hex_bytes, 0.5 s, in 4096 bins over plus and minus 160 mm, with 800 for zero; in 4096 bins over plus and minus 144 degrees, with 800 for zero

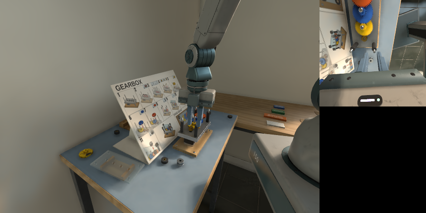R 120 249 470, 0 100 0, 88 0 -47, 22. Base. Camera 1231, -1 37 93, 100 1 0

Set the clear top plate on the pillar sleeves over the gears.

31456B7BF8068005B1252800800800
